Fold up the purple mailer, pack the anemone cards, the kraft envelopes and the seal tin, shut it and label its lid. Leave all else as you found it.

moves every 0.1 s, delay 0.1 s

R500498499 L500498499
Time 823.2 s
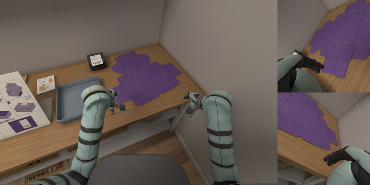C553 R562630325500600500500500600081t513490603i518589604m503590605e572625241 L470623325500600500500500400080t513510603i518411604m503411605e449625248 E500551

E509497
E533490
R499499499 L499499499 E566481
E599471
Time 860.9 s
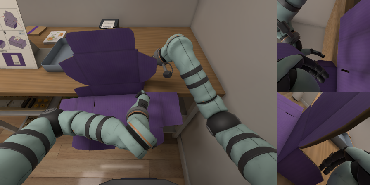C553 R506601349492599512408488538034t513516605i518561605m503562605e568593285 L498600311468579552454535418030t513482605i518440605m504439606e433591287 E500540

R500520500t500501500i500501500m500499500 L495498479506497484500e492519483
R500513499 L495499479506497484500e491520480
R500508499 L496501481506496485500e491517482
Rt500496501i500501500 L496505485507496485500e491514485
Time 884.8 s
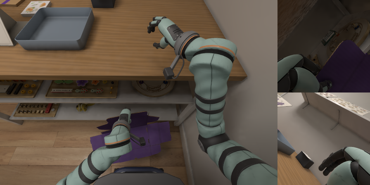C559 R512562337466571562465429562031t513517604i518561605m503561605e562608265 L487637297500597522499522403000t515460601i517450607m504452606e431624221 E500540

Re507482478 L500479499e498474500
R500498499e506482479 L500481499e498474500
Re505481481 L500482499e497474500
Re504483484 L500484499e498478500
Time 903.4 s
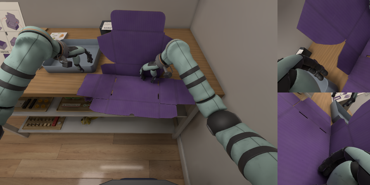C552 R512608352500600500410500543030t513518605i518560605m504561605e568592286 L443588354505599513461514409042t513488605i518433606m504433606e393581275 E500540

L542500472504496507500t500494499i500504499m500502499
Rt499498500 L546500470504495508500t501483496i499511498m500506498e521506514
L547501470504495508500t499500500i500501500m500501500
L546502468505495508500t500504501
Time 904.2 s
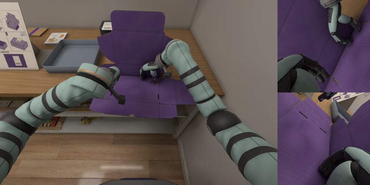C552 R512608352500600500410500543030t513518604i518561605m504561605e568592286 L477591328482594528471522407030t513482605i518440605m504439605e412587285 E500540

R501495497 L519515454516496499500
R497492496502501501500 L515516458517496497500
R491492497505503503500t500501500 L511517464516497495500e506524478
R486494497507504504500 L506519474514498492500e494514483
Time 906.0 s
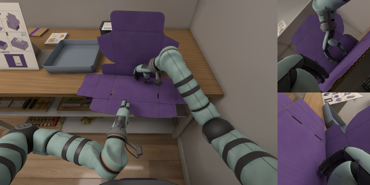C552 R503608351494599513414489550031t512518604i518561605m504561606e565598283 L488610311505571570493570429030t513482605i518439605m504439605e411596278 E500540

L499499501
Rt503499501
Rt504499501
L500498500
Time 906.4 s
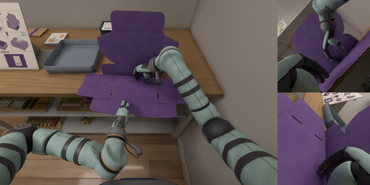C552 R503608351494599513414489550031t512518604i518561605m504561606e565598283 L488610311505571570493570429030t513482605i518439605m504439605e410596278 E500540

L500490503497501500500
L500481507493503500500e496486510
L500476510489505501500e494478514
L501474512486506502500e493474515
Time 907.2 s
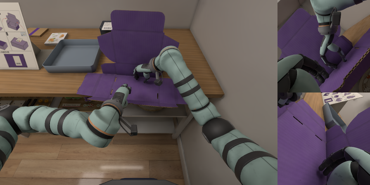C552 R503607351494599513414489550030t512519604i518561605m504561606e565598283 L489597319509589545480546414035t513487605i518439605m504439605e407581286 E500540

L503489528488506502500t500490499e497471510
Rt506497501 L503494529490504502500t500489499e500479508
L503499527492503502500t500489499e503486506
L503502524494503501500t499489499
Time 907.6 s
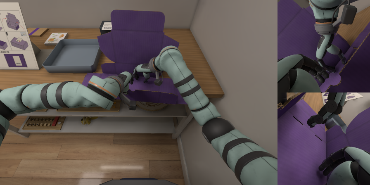C552 R503607351494599513414489550030t512519605i518561605m504561606e565598283 L490595330508596528472529409033t513485605i518439605m504439605e406569291 E500540

L502504520495503501500t499489498
Rt506496501 L502507516496502501500
L502508514496502501500
Rt507496501 L501508513497501501500
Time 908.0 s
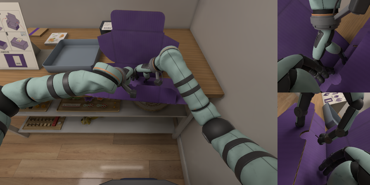C552 R503607351494599513414489550030t512519605i518561605m504561606e565598283 L491597337507598520468521408029t513481604i518439605m504439605e408567292 E500540

L500505509
L500504505500500500500
Rt507495500
Rt508494500
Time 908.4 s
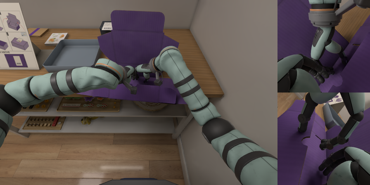C552 R504607352494599513414488550029t512519605i518561605m504561606e565598283 L492598340506598518467519408032t513484604i518439605m504439605e409567293 E500540

hold
Rt508494501 Lt499489499
hold
Lt498488498
Rt509494502
hold
Lt498487498
Rt509493501
hold
Rt510493501
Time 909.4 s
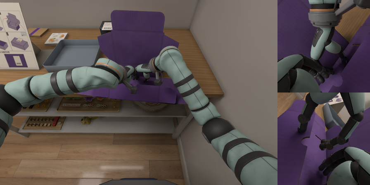C552 R503607352494599513414488550030t512519604i518561605m504561606e565598283 L492598340506598517467518407032t513484605i518439605m504439605e409567293 E500540

Lt498486497
Rt510492501
hold
hold
Lt498486497
Rt510492501
Lt498485497
Rt511491500
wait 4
Rt510492501 Lt498484496
hold
hold
hold
Rt510492502
Lt498484496
hold
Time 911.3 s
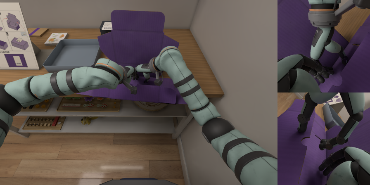C552 R503607352494599513414488549031t513518604i518561605m504561606e565598283 L492599339506598517467518407031t513483604i518439605m504439605e409567293 E500540

hold
hold
Rt509491500 Lt498483496
hold
hold
hold
R500507499
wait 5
Rt509492501
Lt498482497
hold
hold
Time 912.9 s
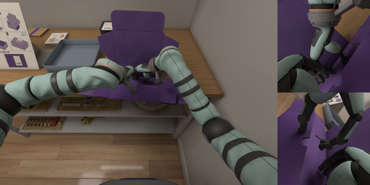C552 R503607352494599513414488549031t513517604i518561605m504561606e565598283 L492599339506598517467518407031t513483605i518439605m504439605e409567293 E500540

Rt508492501
L499502502
Rt508493501 L497497495503501500500t498483496
L495490487505501499500
Rt507493501 L492487480506502498500t498490497
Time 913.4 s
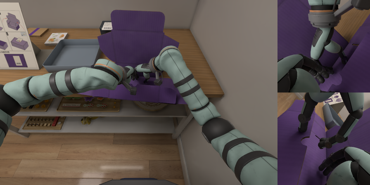C552 R503607352494599513414488549031t513517604i518561605m504561606e565598283 L491598338506598519466520408025t512477604i518439605m504439605e408567293 E500540

L490487476506504498500t499498499
Rt506494501 L488488475505509498500t500503500
L488488477505514497500t500506501
Rt505494501 L489487481504516497500t501508502
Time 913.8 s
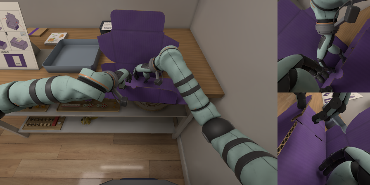C552 R503607351494599513414489550031t514517604i518561605m504561606e565598283 L487592328511596526461529413017t511469602i518439605m504439605e399565287 E500540

L490486486503515498500t501509502
L495491492502510499500t502509502
Rt505495501 L499497497
hold
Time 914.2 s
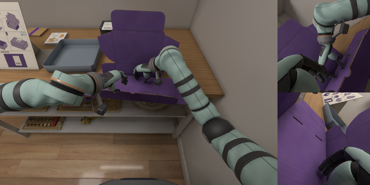C552 R503607351494599513414489550031t513517604i518561605m504561606e565598283 L484587322520594528445534424026t512478604i518439605m504439605e389562280 E500540

L501499500t500502500
L498499500499501500500t500496500i500503500m500503500
Rt505495501 L487497499499506501500t500494500i500505500m500505500
L475496498499512501500i500505500m500505500e474476475
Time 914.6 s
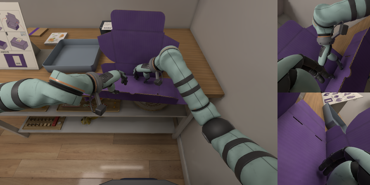C552 R503607351494599513414489550031t513517604i518561605m504561606e565598283 L483587322520594528444534424029t513481605i518440605m504440605e388561279 E500540

L467495497499516501500t500495500i500505500m500505500
Rt504496501 L462494496498517501500t500496500i500505500m500505500
L459496495499517499500t500496500i500505500m500505500
L457500495501516497500t500495500i500505500m500506500
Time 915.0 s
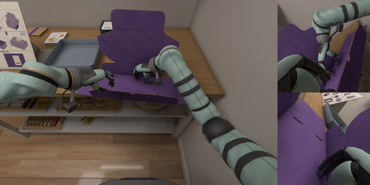C552 R503607351494599513414489550031t513517605i518561605m504561606e565598283 L470585320523595521428531438015t513474605i518446605m504446606e376548266 E500540

L454505494503513494500t500495500i500506500m500506500e484491459
Re498505495 L453509494504510492500t500495500i500506500m500506500e485506459
L462520493504508493500t500495500i500506500m500506500
L475534493504506495500t500495500i500506500m500505500
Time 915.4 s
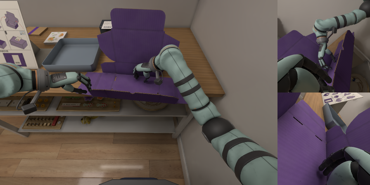C552 R503607351494599513414489550031t512517604i518561605m504561606e565598283 L450587318534592520420540454003t513469605i518453606m504453606e368542247 E500540

Rt504497501 L494538495502503497500i500503499m500501499e498539493
L512532498t501487495i499510496m500505497e503533506
L520521506501499498500t502481492i498513494m500507496e506526514
L518509516503498494500t502486495i499508497m500505499e508527515
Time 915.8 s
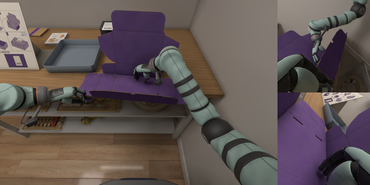C552 R504607352494599513414489550031t512517605i518561605m504561606e565598283 L447602316540589521420546460000t512465605i518459605m504458605e368557244 E500540

L512502524503500494500t502495498i499501499m500501500
Rt504497500 L508500529502504495500t501499500i500498501m500499501
L508498530502507497500i500498500
L511496529501510499500t501497499
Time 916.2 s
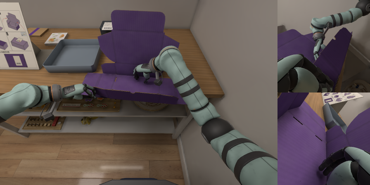C552 R504607351495599513414489550031t512517605i518561605m504561606e565598283 L453605326548585523424553463000t511465605i518460605m504459605e372569251 E500540

L517496525500511500500
L522497521500511501500
Rt504498501 L526498515500512501500m500500499
L529498510500512500500
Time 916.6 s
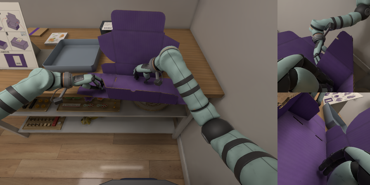C552 R504607351495599513414489550031t512517604i518561605m504561606e565598283 L459604337552584516419554477000t511466605i518459605m504459605e381576265 E500540

Rt504499501 L529499503500512500500e521503524
L527500497500511500500t501496499e519504519
L523500492501510501500i500499500m500501500e517509512
L519501489500510501500e514510507
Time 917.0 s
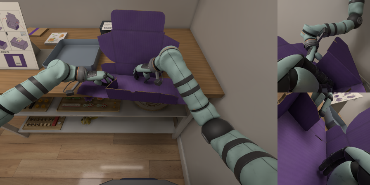C552 R503607351495599513414489550031t513517604i518561605m504561606e564598282 L471604338554584505417555492000t511466605i518460605m504459604e391578275 E500540

Rt504499501 L516502486500509500500e510507505
L515502485500508500500i501499500
L510501489500505500500t500497498
Li501498500
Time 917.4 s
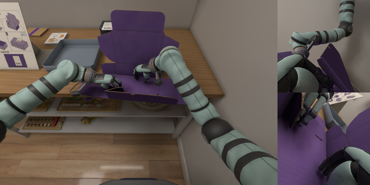C552 R503607351494599513414489550031t513518604i518561605m504561606e564598282 L479605332554584498416554504000t511466605i518460605m503459605e395581277 E500540

Lt500497499
L500500500t501495499i500499500
hold
Lt501496499
Rt504499501 L496498505500497500500i500498500
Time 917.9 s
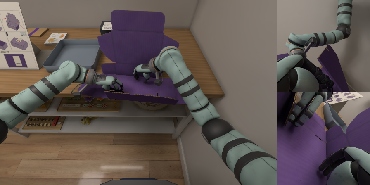C552 R503607351494599513414489550031t513518604i518561605m504561606e564598283 L480605331554584498416554505000t511466604i519460605m503459605e395582277 E500540

L489496513500493500500t500497499
L482496516500490500500
L477497515500488500500
L473497512500487500500
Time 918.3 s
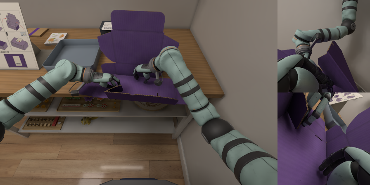C552 R503607351494599513414489550030t513518604i518561605m504561606e564598283 L475604336554584503416554497000t511466604i518460605m503459605e393581276 E500540

L471496509500488500500
L471491515500491500500
L472485527500493501500
L475481533499492504500
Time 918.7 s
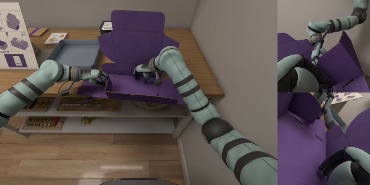C552 R504607351495599513414489550030t512518604i518561605m504561606e565598283 L463602342553584512418554483000t511466604i518460605m503459605e388579271 E500540

L478480534497490507500e505482515
L481481533497487509500
L485484532497486510500
L494491532497489509500
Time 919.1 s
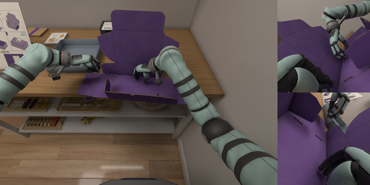C552 R503607351495599513414489550031t513518605i518561605m504561606e564598283 L452594357544589516417547469000t511466604i518460605m503459605e389571277 E500540

L504499531497493508500
L511509525498496506500
L513516516499497505500
L513520508499498503500
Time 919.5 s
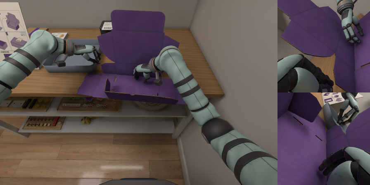C552 R503607351495599513414489550031t513518605i518561605m504561606e564598283 L451593368533593516417537458000t511466604i518460605m503459605e397566286 E500540

Rt503498501 L513521502499500502500
L509517493501502498500
L505511483504505494500
L502506475505507491500t501495498i500500499
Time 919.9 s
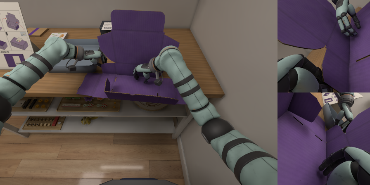C552 R503607351494599513414489550031t513518605i518561605m504561606e564598282 L456603370531594515416534458000t511466604i518460605m503459605e401570287 E500540

L502502471504507490500t503482493i499509496m500505498
L507501471504507490500t505470483i498517490m501509494e487516481
L513501473504508491500t506467480i497518488m501511493
Rt501499500 L520502477502508493500t505477488i497511494m502508496
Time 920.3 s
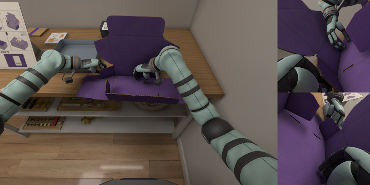C552 R503607351494599513414489550031t514517605i518561605m504561606e565598283 L458604359545588518418548469000t511461603i519464603m503460605e394578278 E500540

L526502483501507496500t507469478i498519487m502513492
L529501490500507499500i499518488
Rt500499500 L529500496500507500500t505475483i499514491m498511494
L527500502500506500500t504482489i501508496m499508496
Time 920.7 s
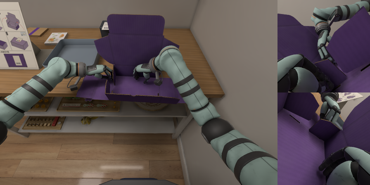C552 R503607351494599513414489550031t514517604i518561605m504561606e565598283 L468605351552584515419554479000t511458602i517465602m504458605e396582277 E500540

L524500506500505500500t502489493i502503499m499505498
Rt499500501 L520500509500505500500t503497498i504498502m498502500
L518500512500504500500t502503500i504495502m501500501
L512500509500503500500t500504501i501495502
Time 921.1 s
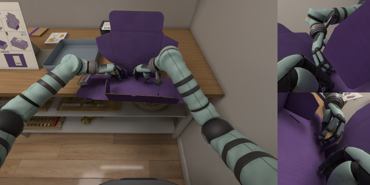C552 R503607351494599513414489550031t514517604i518561605m504561606e564598283 L479606353554584510417555486000t511458601i520464603m502458605e404583283 E500540

L505500504
Rt499500501
hold
Rt499500500 Lt499501500
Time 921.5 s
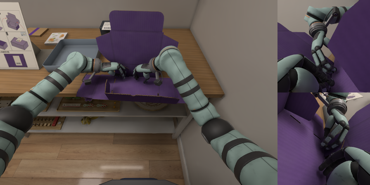C552 R503607351494599513414489550031t513518605i518561605m504561606e564598283 L482606355554584509417555488000t511460601i521461605m502459605e408583286 E500540

hold
Rt498499500 L494498496499498501500
L484495490499495501500
L476495488500494500500t499502500e472497483
L471497491500494499500
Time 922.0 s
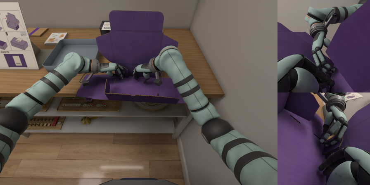C552 R503607351494599513414489550030t514518604i518561605m504561606e564598283 L478605353553584510417554485000t511460601i521461605m502458606e403582283 E500540

L470496497499493501500
L471494503499492503500m501500500
L474490506498492506500
L478486507497492509500
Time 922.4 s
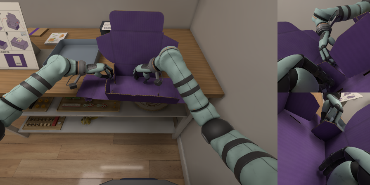C552 R503607351494599513414489550031t513518604i518561605m504561606e565598283 L465603352550585516418552476000t511461601i521461605m502458606e393580277 E500540

L486488506497494507500i501498501
Rt498500501 L495495502
hold
L501499500500500501500
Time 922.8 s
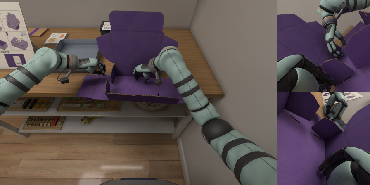C552 R503607351494599513414489550031t513518604i518561605m504561606e564598283 L458599354541590517417544467000t512461601i521459605m503458606e389573276 E500540

Rt497499500
hold
L500501506499497502500m500501499
L500503514497492505500i500500499
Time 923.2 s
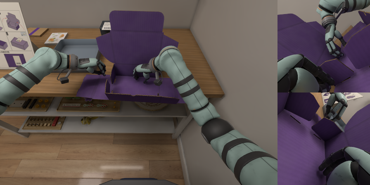C552 R503607351494599513414489550031t513518605i518561605m504561606e564598283 L458599354540590517416544467000t512461601i521459605m503458606e389573276 E500540

Rt497500500 L500504518495490508500
L500505519495489509500
L500505520495488509500
L499506520495488509500
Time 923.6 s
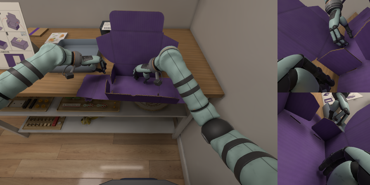C552 R503607351494599513414489550031t513517604i518561605m504561606e564598283 L458601361529594516418533453000t511462601i520461604m503459605e392568281 E500540

R502506501 L500509516496490507500
R502505501 L500513509498494505500
R501503501 L500514504499497503500e505501504
R501502501 L500513501e503503501
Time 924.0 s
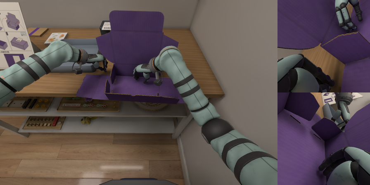C552 R503607351494599513414489550031t513518604i518561605m504561606e564598283 L457606367517598513422521441000t511462601i520461604m503459605e396565285 E500540

L500508497
L500503492
R501502499 L500503489
L499503489t499500500
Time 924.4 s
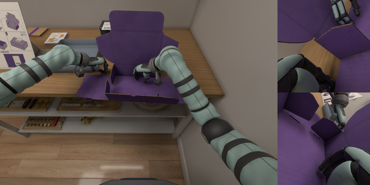C552 R503607351494599513414488550031t513518605i518561605m504561606e564598282 L457609367516598513423521440000t511462601i520461604m503458605e396565284 E500540

L499503489m500502500
L498503489
L498503489
L498503489
